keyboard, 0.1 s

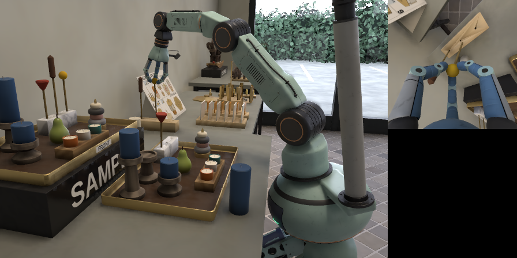R -172 198 1397, -22 97 12, 2 13 -99, 22, tips 0 -19 146, 17 10 146, -17 9 146. Base. Camera 428, 0 29 96, 100 -1 0

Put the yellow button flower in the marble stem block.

> d5 r6 s18 x15
